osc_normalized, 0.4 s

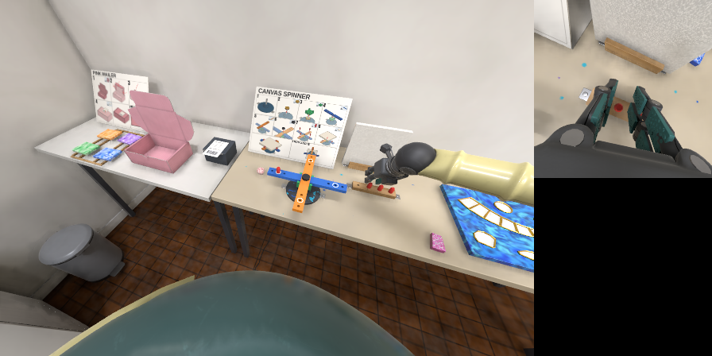R 757 -35 69, 50 20 -84, 38 -92 0, 29. Base. Camera 117 43 575, 58 38 -72, 55 -84 0

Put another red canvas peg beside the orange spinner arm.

[0.001, 0.000, -0.114, 0.000, 0.000, 0.000, 0.48, 0.000, 0.000, 0.000]
